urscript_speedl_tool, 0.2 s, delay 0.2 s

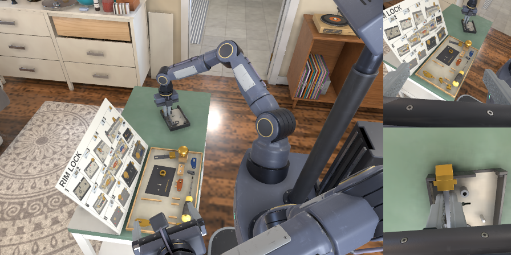R -101 926 1066, 0 100 0, 91 0 41, 7. L -44 557 296, -22 50 84, 94 -11 32, 110. Base. Camera 948, 2 69 72, 100 -3 0

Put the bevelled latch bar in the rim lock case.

speedl(in_tool([-0.003, -0.002, 0.007, 0.00, 0.00, 0.00]), a=5) # right
rq_move(254) # right
speedl(in_tool([0.000, 0.000, 0.000, 0.00, 0.00, 0.00]), a=5) # left
rq_move(0) # left
set_base([0.000, 0.000, 0.00])
